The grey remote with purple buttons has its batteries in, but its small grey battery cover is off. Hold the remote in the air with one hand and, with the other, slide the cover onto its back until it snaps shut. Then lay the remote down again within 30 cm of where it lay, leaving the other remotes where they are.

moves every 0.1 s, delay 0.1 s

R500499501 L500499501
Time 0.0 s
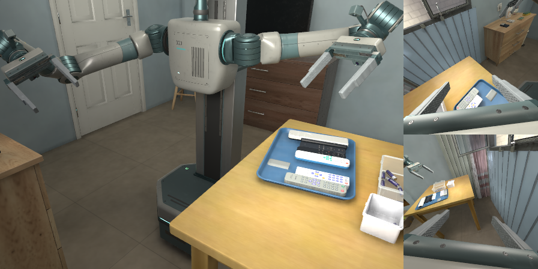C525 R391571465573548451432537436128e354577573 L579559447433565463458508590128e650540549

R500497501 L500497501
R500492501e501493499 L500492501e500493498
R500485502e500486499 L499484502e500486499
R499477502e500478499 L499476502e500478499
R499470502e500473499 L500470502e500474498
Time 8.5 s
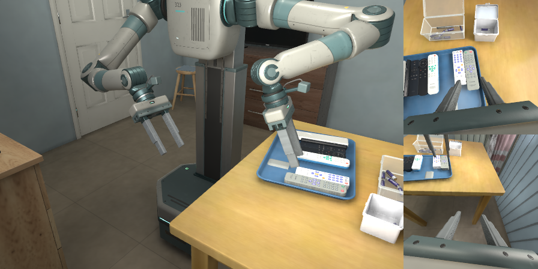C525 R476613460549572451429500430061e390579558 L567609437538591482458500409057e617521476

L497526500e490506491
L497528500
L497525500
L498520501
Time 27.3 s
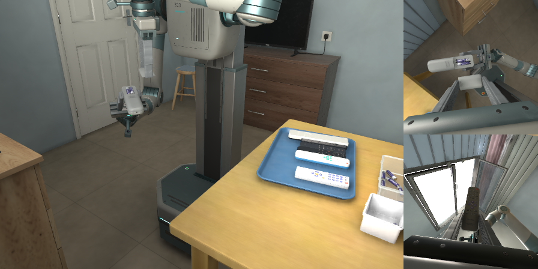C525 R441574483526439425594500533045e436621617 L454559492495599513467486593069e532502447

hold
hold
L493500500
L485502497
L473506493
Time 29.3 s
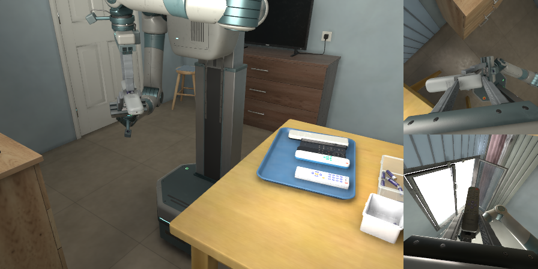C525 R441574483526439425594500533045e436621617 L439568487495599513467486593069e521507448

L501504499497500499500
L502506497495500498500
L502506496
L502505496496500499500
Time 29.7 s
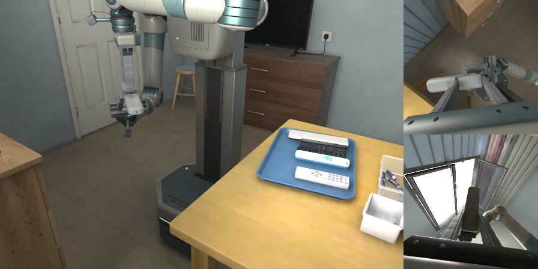C525 R441574483526439425594500533045e436621617 L439569486497600509467490594069e520507448

L502503496
L502502496
L502501497
hold
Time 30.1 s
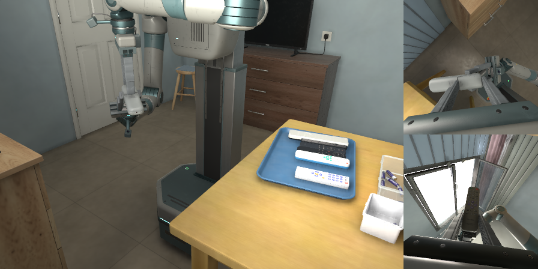C525 R441574483526439425594500533045e436621617 L440571485497600507467493594069e520507448

L501500499
hold
hold
R501498501499500500500 L501500501500500500508
hold
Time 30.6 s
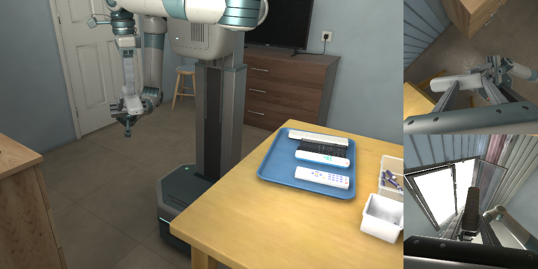C525 R441574483526439425594500533045e436621618 L440571484497600507466493594069e521507448

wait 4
L500499501
L501497501502500500500
L501495501504500501500
L502493500505500502500
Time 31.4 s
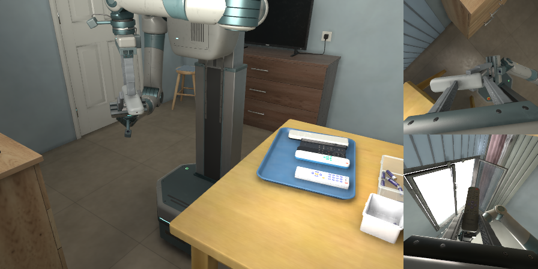C525 R441574483526439425594501533045e436621617 L440571484497600507467492594077e521507448

R500499501 L501493500505500502500
L501494500504500501500
hold
hold
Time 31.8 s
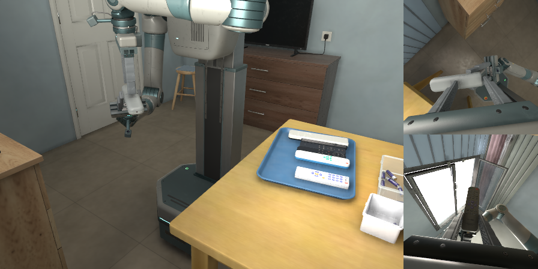C525 R441574483526439426594501533045e436621617 L441569484496599513467487593077e523508448

hold
hold
L500499501500500500490
hold
hold
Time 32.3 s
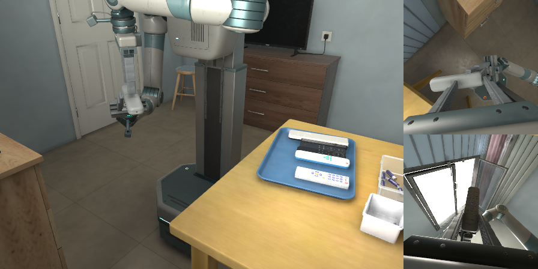C525 R441574483526439425594501533045e436621617 L441569484496599514467486593068e524508448

hold
L501499502500500500464
hold
hold
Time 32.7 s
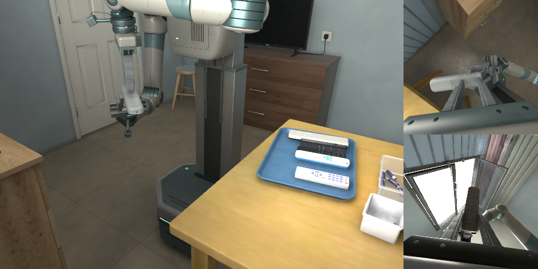C525 R441574483526439425594500533045e436621617 L441569484496599514467486593031e524508448

L500499501
L500499501500500500485
hold
hold
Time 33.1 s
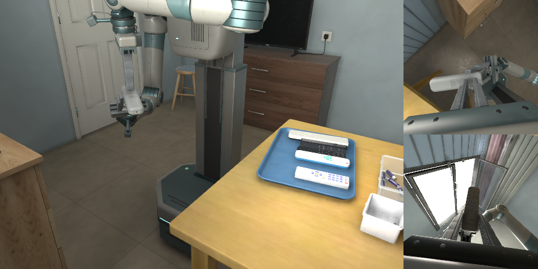C525 R441574483526439425594500533045e436621617 L441569484496599514467486593016e524508448

hold
L500500501
L500502502
L500506502
L500509503
L500512503
L500514503
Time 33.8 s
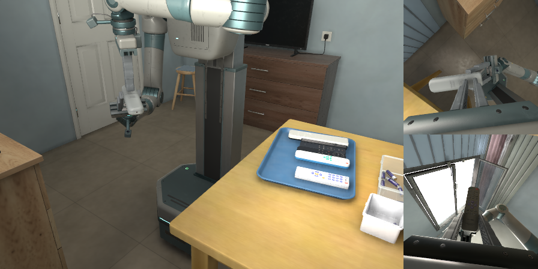C525 R441574483526439425594500533045e436621618 L440570484496599514467485593016e524509448

L500516504
L500517504
L501517504
hold
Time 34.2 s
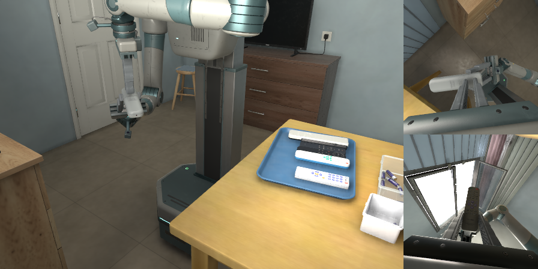C525 R441576484526440424594500533046e436621619 L440572484495599514467485593016e523511447

hold
hold
L501508502
L502504502
L502495501
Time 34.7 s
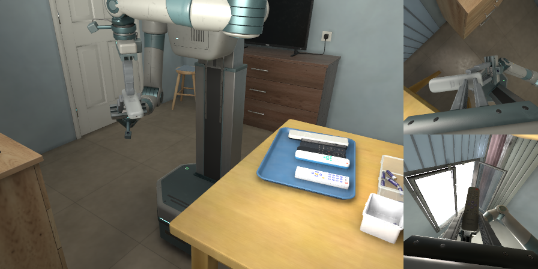C525 R440577484526441424594500533045e436621619 L440573484495599514467485593016e523511447

L503487500
L506479499499500500500
L508473499
L508473500
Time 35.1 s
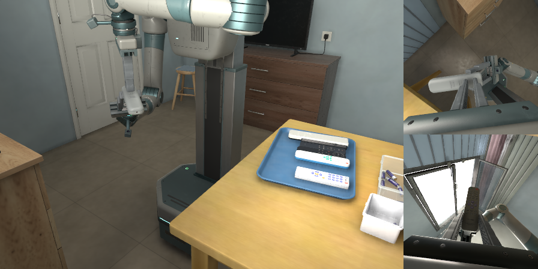C525 R441574483526439425594501533045e436621618 L441570484496599514467485593016e524509447

L507476501
L505486501
hold
L501497501
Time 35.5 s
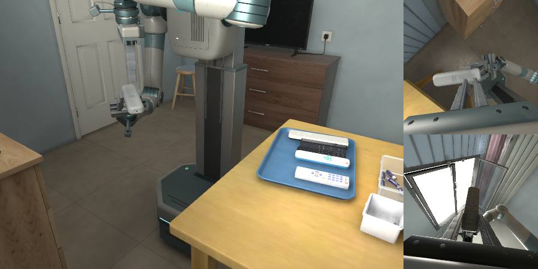C525 R441574483526439426594501533045e436621617 L443562484495599513467486593016e526505447

hold
hold
L505493502
R500499501499500501500 L512486503500500500510
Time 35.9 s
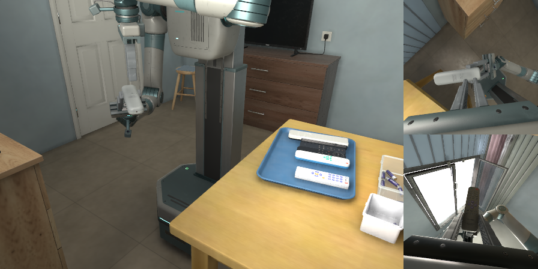C525 R441574483526439425594500533045e436621617 L443562484495599513467486593016e526505447

R500499501498499504500 L524474505
R500499500497498507500 L535463507500500500508e529478499
R500499499495496513500 L544454508
R500500499493495517500 L548450509500500500509
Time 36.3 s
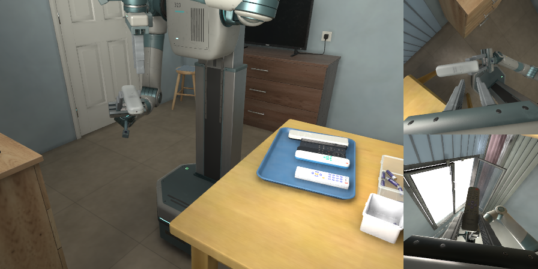C525 R441574483530439427594506534045e434621617 L451553485495599513467486593035e531501447

R499500498491494520500 L549448510
R499501498491494522500 L550448510500500499508
R501501497490494522500 L550447510
R502501497490494522500 L550448510500500499508
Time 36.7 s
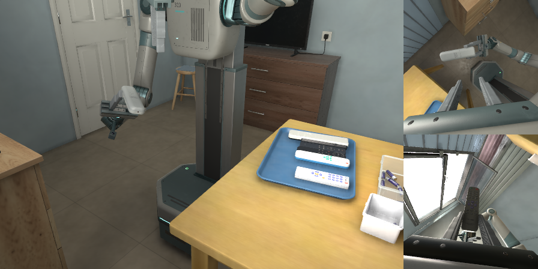C525 R441574482548441435588529538045e423619611 L467537488494599513467486593052e545492448

R504501496490494522500 L547451509
R504502495490494522500 L542456509e533480509
R505502495489494522500 L531467507e524484508
R506503495489493522500 L520478505
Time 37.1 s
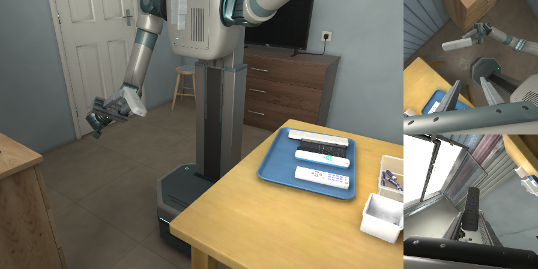C525 R442575480566448446575554539045e411614602 L482522490494599512467486593060e557485451

R507503494489494522500
R508504493489494521500 L503495502
R510505493489494521500
R512504493488494521500
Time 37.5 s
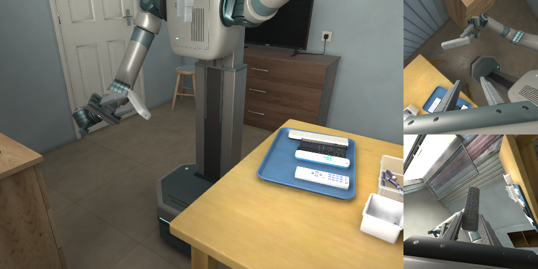C525 R444577478581459457556575535045e403608593 L485518491495599513467486593060e561482452

R513505492488495522500
R513505491488495522500e489480470
R515506491488495521500e491480470
R516506491487494521500
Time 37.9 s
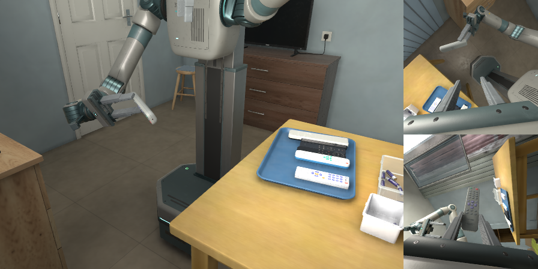C525 R448579475591475467534590527045e397602583 L485518491495599513467486593060e561482452

R518507490487494520500
R519507490487495521500
R519508490487495521500
R520508489486495521500
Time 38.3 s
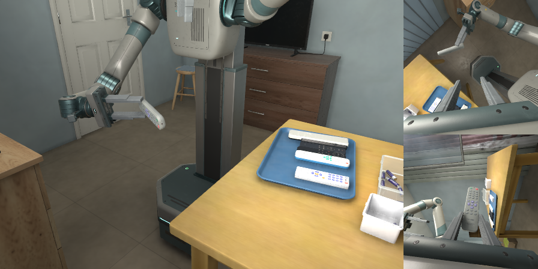C525 R454582472597493475511598515045e395595574 L485518491495599513467486593060e561481452

R522509489486495520500
R524509488486495520500
R525510488486496520500
R525510487486496520500
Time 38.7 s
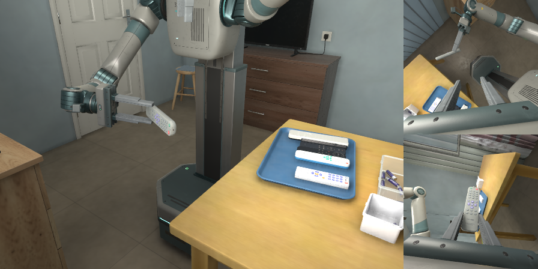C525 R462585468597512481488599499045e394589566 L485518491495599513467486593060e561481452

R526511487485496520500
R528512487485495519500
R529513487485495519500
R530513486485496519500
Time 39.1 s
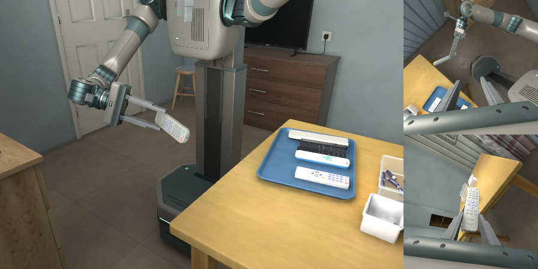C525 R470589463594530482467593482045e395584559 L485518491495599513467486593060e561481452

R532514485485496520500
R532514485484496519500
R534514485484496519500e519491479
R534515484484496519500
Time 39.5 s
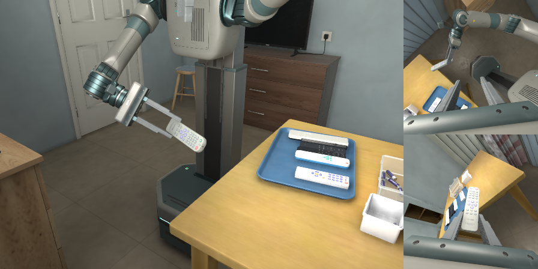C525 R481594458586546480450579465045e399580552 L485518491495599513467486593060e561481452

R536516484484496519500
R537517483484496518500
R538518483483496518500
R539518483483496518500
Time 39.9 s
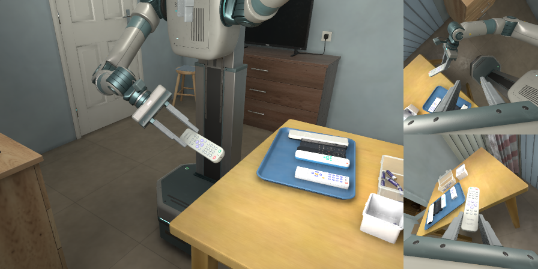C525 R493600452576559475437559450045e405577546 L485518491495599513467486593060e561481452

R540519483483496518500
R541520482483497518500
R543521481482497518500
R544521481482497517500
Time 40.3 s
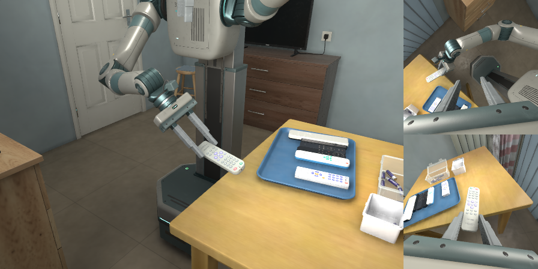C525 R506607446565568466430535438045e414575540 L485518491495599513467486593060e561481452

R543521481483497517500
R540522483484497516500
R533524486487497513500
R524526490490498509500e528500495
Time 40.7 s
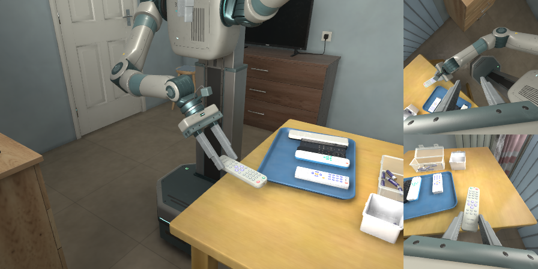C525 R520615440553572454428509431045e427573535 L485518491495599513467486593060e561481452

R514525495494499505500e515498496
R506521498e507499498
R501514500e503499499
R500508501
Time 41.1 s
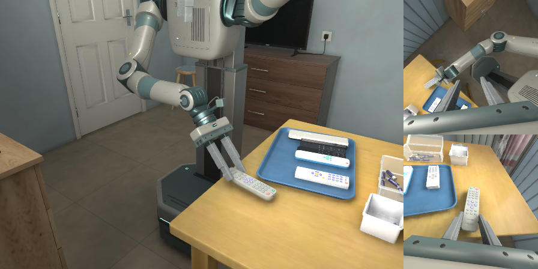C525 R525623437549572450429499430045e434573534 L485518491495599513467486593060e561481452

hold
R500501502
hold
hold
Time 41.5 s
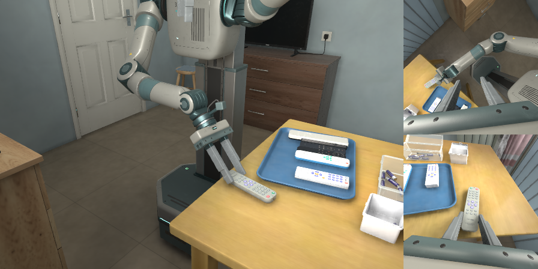C525 R525624437549571450429499430045e434573534 L485518491495599513467486593060e561481452

R499500502500500500521 L500499501
hold
hold
hold
R500496501
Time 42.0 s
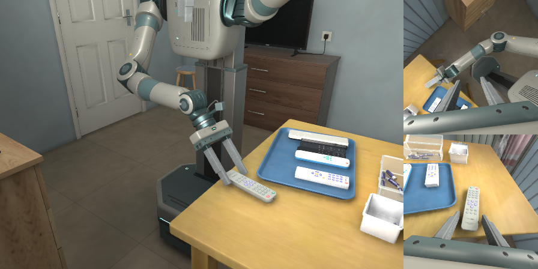C525 R524625437549571450429500430066e434574534 L485518491495599513467486593060e561481452

R500492501
R499484502
R497475504
R493466508
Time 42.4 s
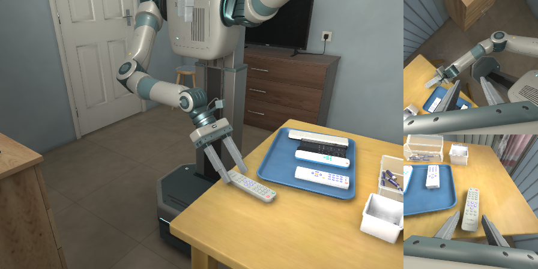C525 R524622437549571450429500430066e433573534 L485518491495599513467486593060e561481452

R490457512
R487454516
R484453518
R486458517
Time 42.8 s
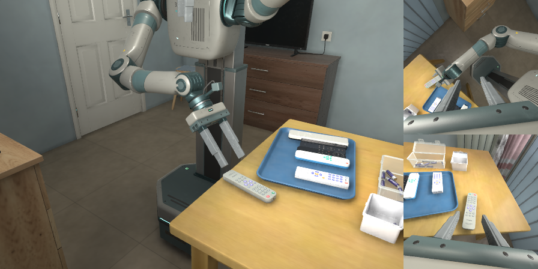C525 R521609441549571450429499430066e427570533 L485518491495599513467486593060e561481452

R488467513
R493478509
R496489505
hold
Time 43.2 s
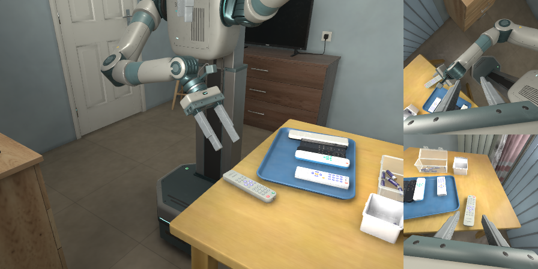C525 R517599445549571450429499430066e420566532 L485518491495599513467486593060e561481452

hold
hold
hold
hold
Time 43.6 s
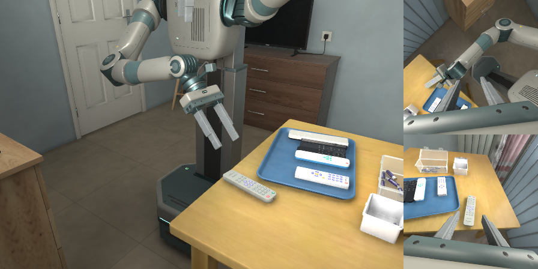C525 R517599445549571450429500430066e420566532 L485518491495599513467486593060e561481452

hold
hold
hold
hold
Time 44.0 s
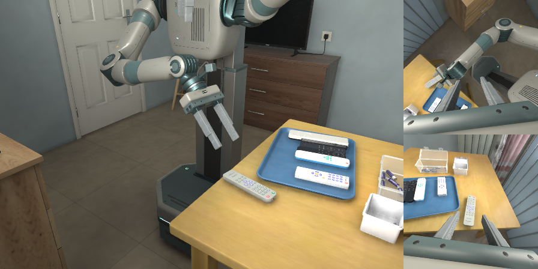C525 R517599445549571450429500430066e420566532 L485518491495599513467486593060e561481452

R500498502
done
